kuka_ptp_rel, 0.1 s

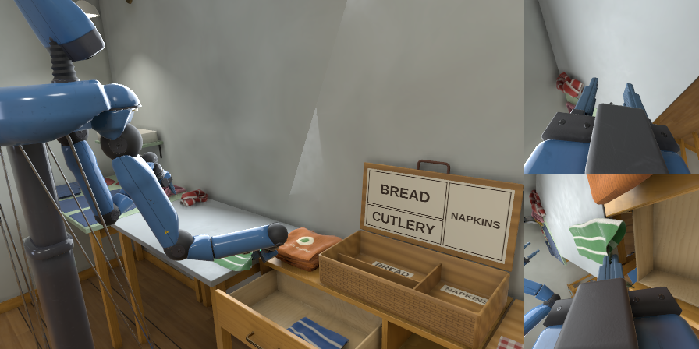R joints 33 13 81 48 -107 -19, 487 -293 871, 18 73 -66, 0 -67 -74, 3. L joints 18 7 120 -1 -102 -108, 508 357 981, 39 15 -91, -92 3 -39, 49. Torso joints 714. Base. Camera -356 -1269 1547, 66 71 -27, 72 -69 -7

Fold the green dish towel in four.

R: PTP_REL {A1 0.66, A2 0.10, A3 2.04, A4 -1.11, A5 -0.96, A6 0.20}
R: GRIP(0.1)
L: PTP_REL {A1 -0.02, A2 0.03, A3 -0.05, A4 -0.02, A5 0.01, A6 0.01}
